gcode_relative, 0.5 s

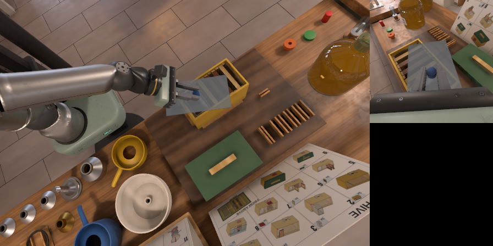R 311 484 191, 43 67 -60, 84 -54 1, 21. Base. Camera 567 399 768, -32 1 -95, 53 83 -16

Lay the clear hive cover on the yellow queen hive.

G91 G1 X-5.5 Y40.9 Z-8.3 A0.1 B0.0 C19.4 S9.8
